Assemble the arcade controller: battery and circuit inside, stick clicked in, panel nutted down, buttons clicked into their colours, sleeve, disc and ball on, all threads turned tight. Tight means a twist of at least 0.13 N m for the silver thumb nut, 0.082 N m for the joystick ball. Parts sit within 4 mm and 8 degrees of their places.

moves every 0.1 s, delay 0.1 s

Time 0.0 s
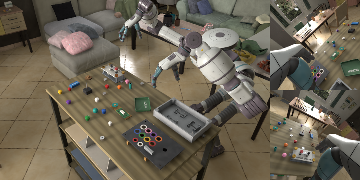C537 R494668634499600500406499465119t521486652i530630654m506630655e546684729 L538669495500600501594499535119t521514652i530370654m506370654e644684462

hold
R500499500 L500499500
R501495500e499499498 L501495500e496501500
R501491500e498496497 L501490500e492501501
R501486500e499492497 L501486501e492497502
R501483500e501487497 L501483501e494493502
R501479501e501484497 L501480500e494488504
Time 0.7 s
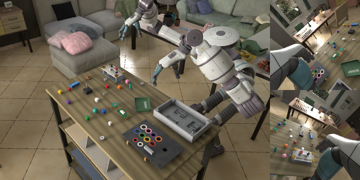C537 R494664634499600500406499465119t521486652i530630654m506630655e546681728 L538665496500600501594500535119t521514652i530370654m506370654e641682463

R501475501500500501500e502480497 L500475500e493485505
R501473501e501479496 L501473500e492483505
R501473500e502477496 L501473501e494482505
R500475499e502477497 L500474501e496480505
R500477500e503477498 L500476500e498480504
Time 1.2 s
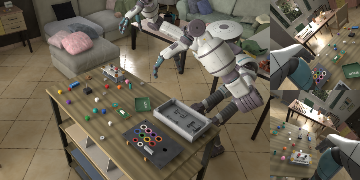C537 R495651634499600499406498465119t521486652i530630654m506630655e547670726 L539652496500600501594499535119t521514652i530370654m506370654e638674466

R499477500e503478498 L500477499e498481504
R500480500e503480499 L499481500499500501500e499484503
R500482500e502482499 L499482500e499485503
R500482500e502482500 L499482500e499484503
R500479500e502479499 L500478500e498481503
